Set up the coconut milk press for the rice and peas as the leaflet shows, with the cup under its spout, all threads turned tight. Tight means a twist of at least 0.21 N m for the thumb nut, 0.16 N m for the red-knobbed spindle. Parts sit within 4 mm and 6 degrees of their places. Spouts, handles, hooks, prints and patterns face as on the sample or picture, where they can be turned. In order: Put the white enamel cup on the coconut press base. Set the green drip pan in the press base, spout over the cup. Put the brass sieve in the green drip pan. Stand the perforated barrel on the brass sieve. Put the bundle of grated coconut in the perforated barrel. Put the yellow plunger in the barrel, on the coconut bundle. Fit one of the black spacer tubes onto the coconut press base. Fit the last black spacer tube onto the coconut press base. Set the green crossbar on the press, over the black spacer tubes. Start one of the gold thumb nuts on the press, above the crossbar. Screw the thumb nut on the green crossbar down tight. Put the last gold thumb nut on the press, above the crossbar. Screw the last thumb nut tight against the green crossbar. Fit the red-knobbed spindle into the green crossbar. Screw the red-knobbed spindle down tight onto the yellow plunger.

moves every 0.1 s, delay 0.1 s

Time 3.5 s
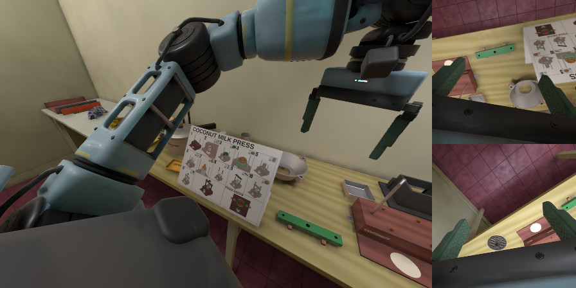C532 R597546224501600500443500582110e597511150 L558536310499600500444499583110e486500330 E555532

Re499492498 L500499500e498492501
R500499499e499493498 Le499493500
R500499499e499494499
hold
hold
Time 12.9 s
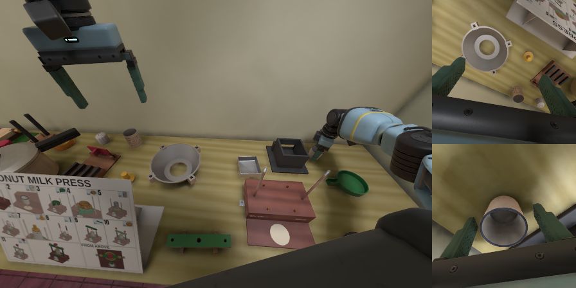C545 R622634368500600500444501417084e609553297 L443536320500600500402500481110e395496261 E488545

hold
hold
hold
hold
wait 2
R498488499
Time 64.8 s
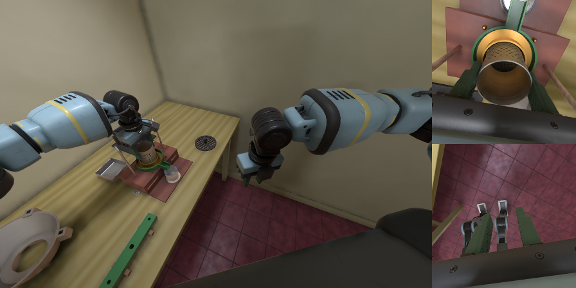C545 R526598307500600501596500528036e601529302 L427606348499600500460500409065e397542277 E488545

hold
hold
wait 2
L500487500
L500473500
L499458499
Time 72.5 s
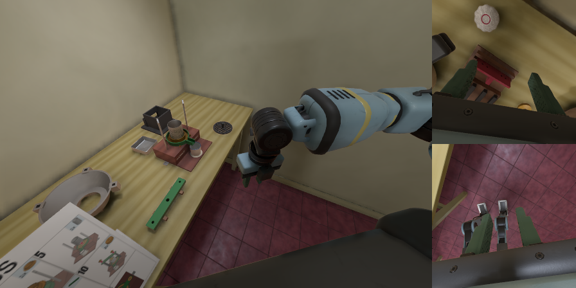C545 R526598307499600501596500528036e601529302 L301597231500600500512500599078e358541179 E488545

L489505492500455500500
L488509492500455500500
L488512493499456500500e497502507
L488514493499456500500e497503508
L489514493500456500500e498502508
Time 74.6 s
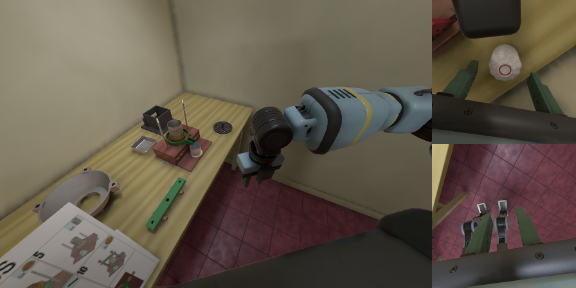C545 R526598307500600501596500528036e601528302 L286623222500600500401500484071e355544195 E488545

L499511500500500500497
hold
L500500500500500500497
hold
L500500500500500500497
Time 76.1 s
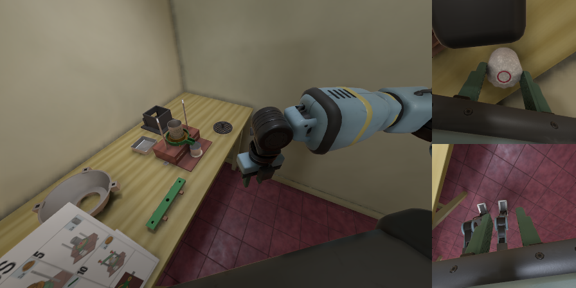C545 R526598307500600501596500528036e601528302 L286627222500600500401500484050e355545198 E488545

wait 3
L500500500500500500497
hold
hold
L502488502500501500500
L506475504500502499500
L512462508500503499500
L517453513500505500500
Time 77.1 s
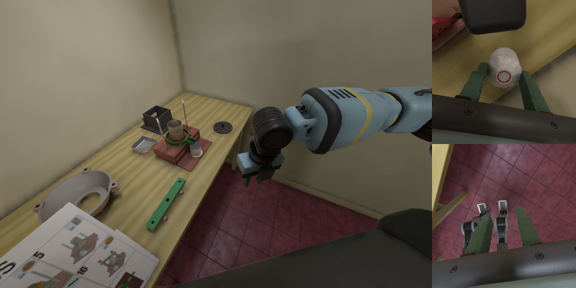C545 R526598307500600501596500528036e601528302 L288619223500600500401500486048e355543194 E488545

L520448517500506500500
Re500500499 L524449520500507500500e504499482
L533463528500510499500e503501487
L541479535500512499500e501501493
L545490539500513500500e500501498
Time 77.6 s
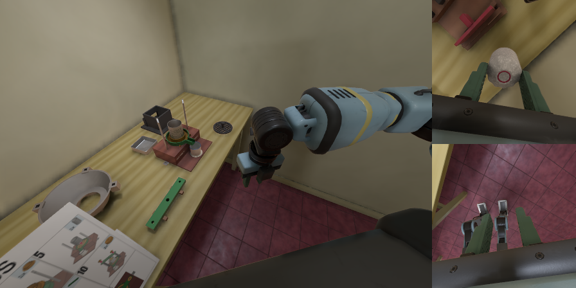C545 R526598307499600501596500528036e601528302 L302595235500600500400500501048e357541182 E488545

L547496540500514499500
L548498540500514499500
L548498540500514499500
L547498541500514499500
L547498540500514499500
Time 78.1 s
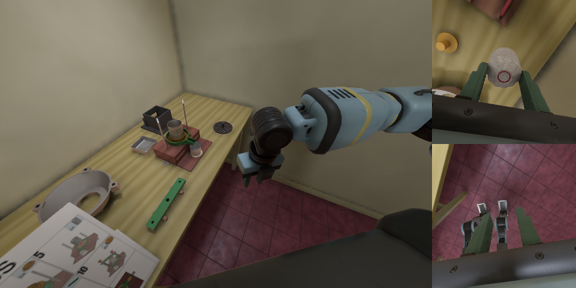C545 R526598307500600501596500528036e601528302 L327592256499600500404499527048e357540184 E488545

L547498540500514499500
L546497540500514499500
L546497539500514499500
L547497539500514500500e497495536
L547497540500514500500e500494541
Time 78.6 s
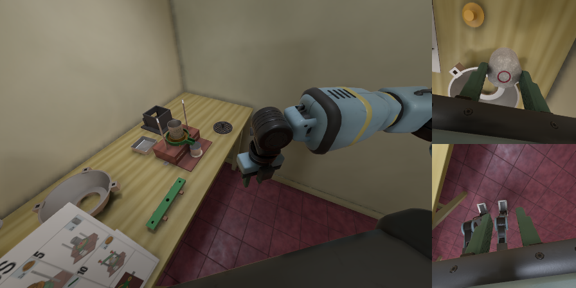C545 R526598307500600501596500528036e601528302 L353591278500600499414500552048e354539199 E488545

L546496540500514500500e502492542
L546497539500514499500
L546496539501514499500
L546498539500514500500
L545499539500513500500
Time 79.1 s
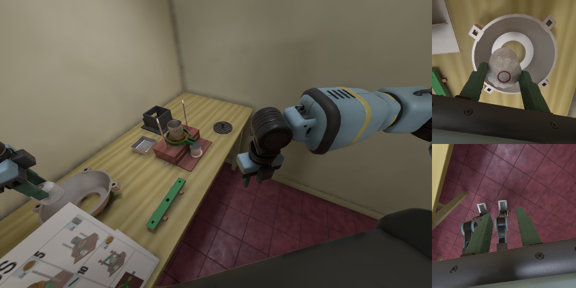C545 R526598307500600501596500528036e601528302 L379590300500600500432500573048e357536223 E488545

L543502537501512500500
L538505532501511500500
L528508523500508500500
L518509515500505500500
L509507507
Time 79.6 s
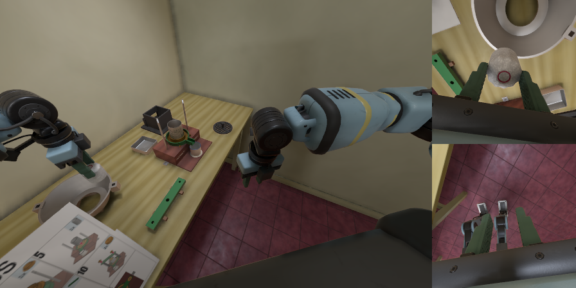C545 R526598307500600501596500528036e601528302 L400592316500600499447500585048e366536246 E488545

Le501496501
hold
hold
B501499500
B505496501
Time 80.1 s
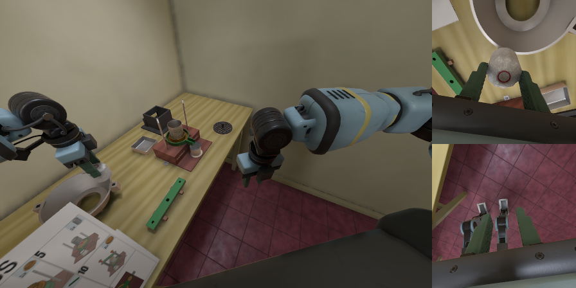C545 R526598307500600501596500528036e601528302 L401594318500600500448500585048e367536248 E488545

L500499501 B513489503
B521482506
B529476507
B534471508
B537469509
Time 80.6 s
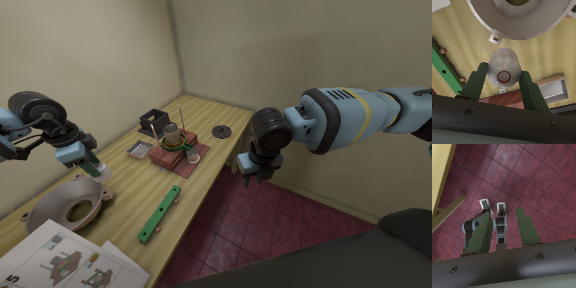C545 R526598307500600501596500528036e600528300 L401593318500600500448500585048e366536247 E488545

B538469510
B536470509
B531474508
B525479506
B518485504
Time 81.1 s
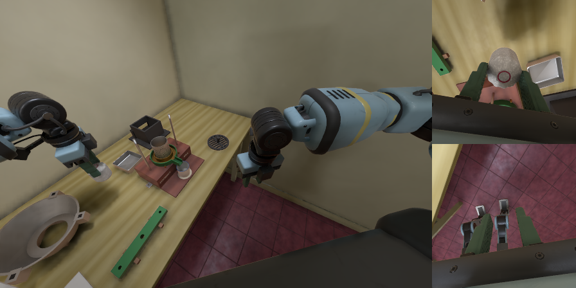C545 R525598307499600501596500528036e600528299 L401593318500600499448500585048e366536246 E488545

B509493502
hold
hold
hold
hold
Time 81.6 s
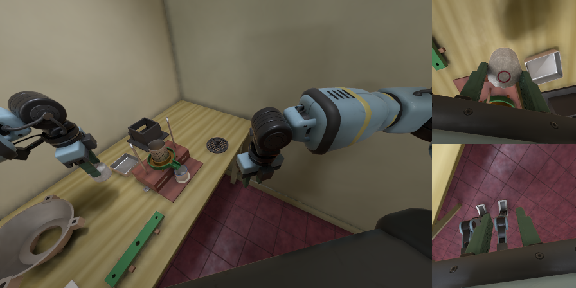C545 R526598307500600501596500528036e602528302 L401593318500600500448500585048e367536249 E488545

hold
hold
hold
L501491507500504500500
L503481516500509500500
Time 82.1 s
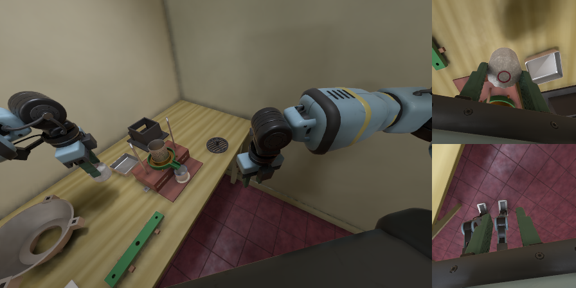C545 R526598307500600501596500528036e601528302 L401593318500600500449500586048e367536249 E488545

L506476528500515500500
L509475536500520500500
L516475541500524500500
L523476542501527500500
L531478537501528500500
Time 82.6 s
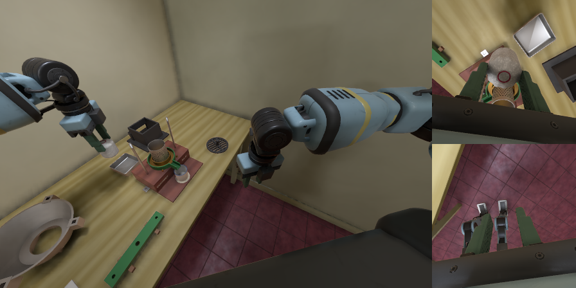C545 R526598307500600501596500528036e601528302 L407580336500600499482501598048e378531262 E488545

L537480531501527500500
L543484523501528500500
L547492515501528500500
L543509508500524500500
L535524503500519500500
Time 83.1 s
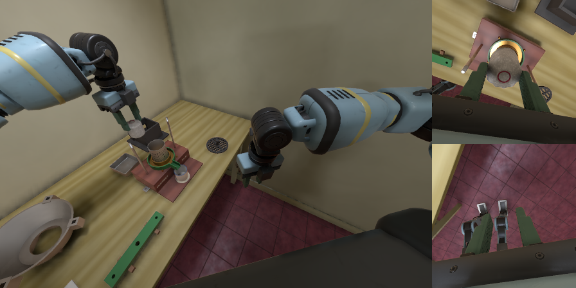C545 R526598307500600501596500528036e601528302 L429573349500600500534500594048e399527277 E488545

L524528501501513500500
L514523500501507500500
L506513499500503500500
L502504499
hold
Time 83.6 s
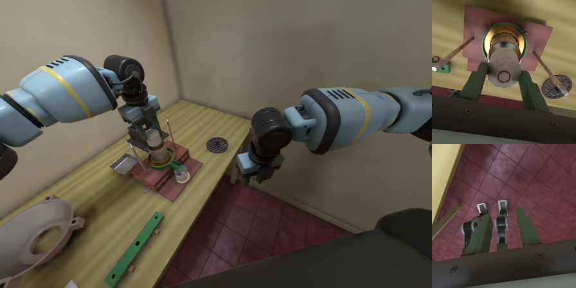C545 R526598307500600501596500528036e601528302 L439584349500600500550500586048e404533280 E488545

hold
L500507501
L500516501
L500524501500500501500
L500526500
L500522500
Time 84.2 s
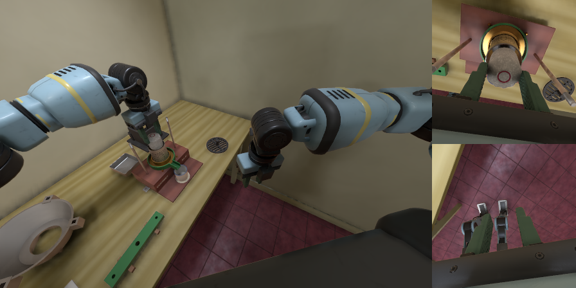C545 R526598307500600501596500528036e601528302 L439590350500600500550500586048e404536280 E488545

L500515500
L500507500
hold
hold
hold
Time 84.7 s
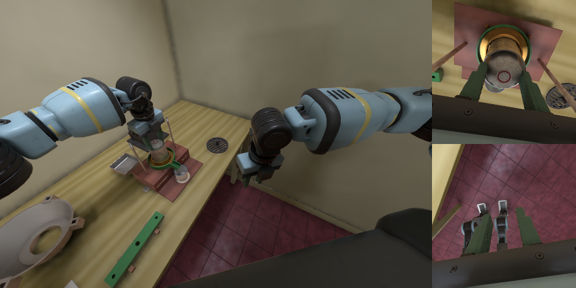C545 R526598307500600501596500528036e601528302 L439597350500600500550500586048e404539280 E488545

L500500500500500500512
hold
hold
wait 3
R501488503 L499489499
R501473507 L499477498
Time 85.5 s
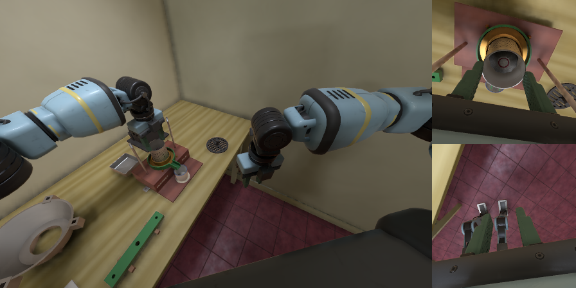C545 R526598307500600501596500528036e601528302 L439597350500600500550500586060e404539280 E488545

R501458512 L499464497
R502450516e502478494 L498455494e496474496
R503447518e501475493 L496449489
R503450517499500500500 L494449482
R502460515 L490457469
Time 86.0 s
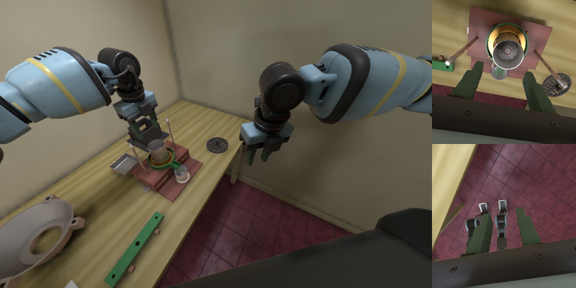C545 R527576314500600501596500528036e602519299 L438577347499600500550500586060e402528278 E488545

R501474511 L485469458
R501487506 L483482455
L485491459
L489500469
R500501500 L493505480
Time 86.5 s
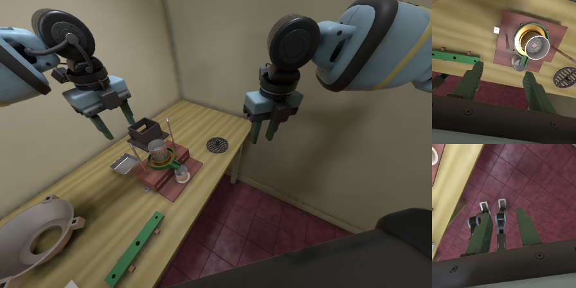C545 R528563319500600500596500528036e602514298 L430561326499600501550500587060e384522266 E488545

L497506490
hold
hold
hold
L500500500 B500500501
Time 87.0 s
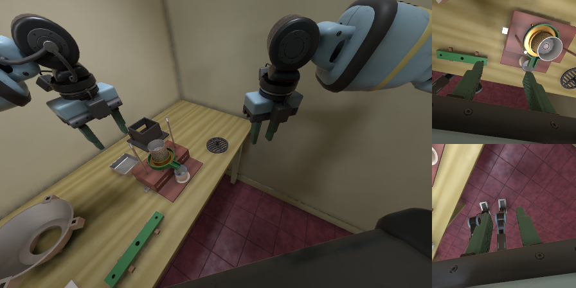C545 R528563319500600500596500528036e602514298 L428563321499600500550500587060e380523262 E488545

B500500506
B500500513
B500500519
B500500525
B500500532
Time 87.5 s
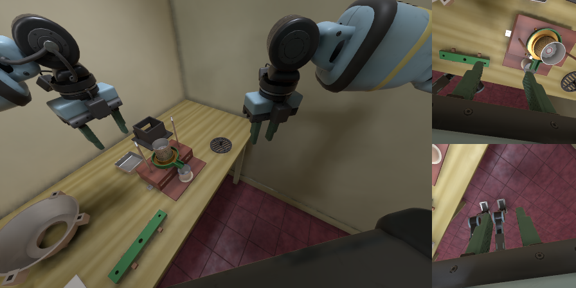C545 R528563319500600500596500528036e601514298 L428563321499600500550500587060e380523262 E488545

B500500538
B500500544
B500500549
B500500554
B500500559
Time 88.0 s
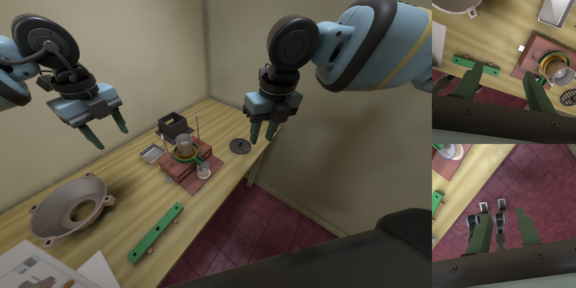C545 R528563319500600500596500528036e601514298 L428563321499600500550500587060e380523262 E488545

B500500564
B500500567
B500500571
B500501574
B500501577
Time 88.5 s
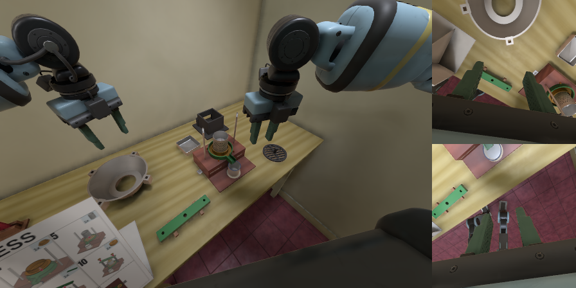C545 R528563319500600500596500528036e601514298 L428563321499600500550500587060e380523262 E488545

B500500579
B500500581
B500500583
B500500583
B500500583
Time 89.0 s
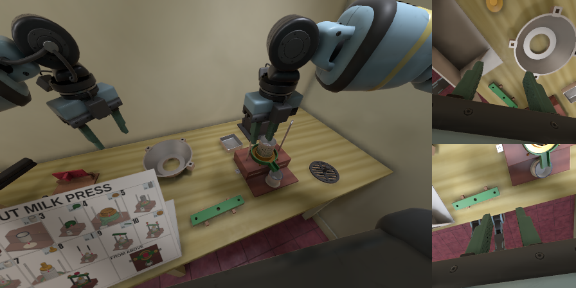C545 R528563319500600500596500528036e601514298 L428563321500600500550500587060e380523262 E488545

B500500582
B500500581
B500500580
B500500579
B500500577
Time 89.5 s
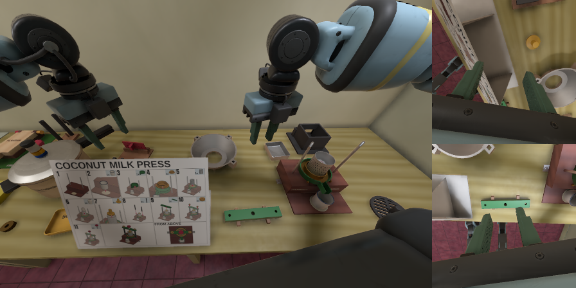C545 R528563319500600500596500528036e601514298 L428563321500600500550500587060e380523262 E488545

B500500573
B500500570
B500500566
B500500562
B500500557
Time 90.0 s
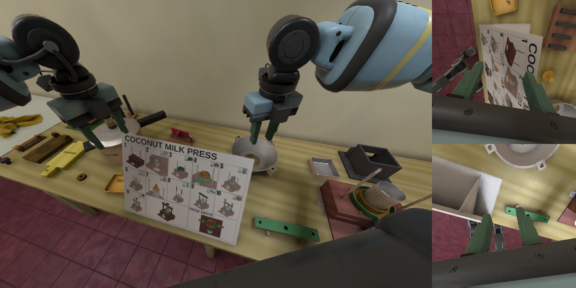C545 R528563319500600500596500528036e601514298 L428563321500600500550500587060e380523262 E488545

B500500552
B500500547
B500500542
B500500536
B500500529
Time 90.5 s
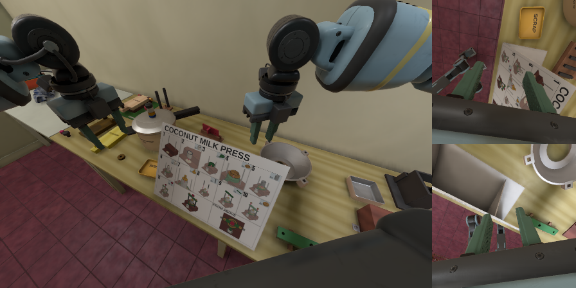C545 R528563319500600500596500528036e602514298 L428563321500600500550500586060e380523262 E488545

B500500523
B500500517
B500500510
B500500504
hold
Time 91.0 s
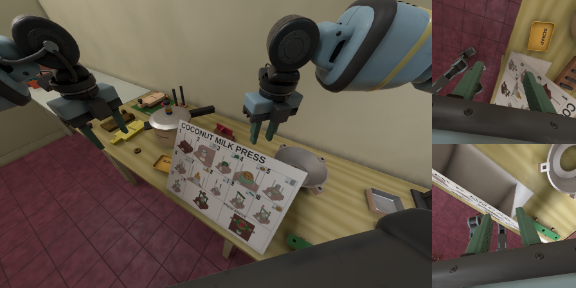C545 R528563319500600500596500528036e602514298 L428563321500600500550500587060e380523262 E488545

hold
R502493505500507500500
R504487510500516500500
R506488517500526500500
R508492524500535500500e499493498
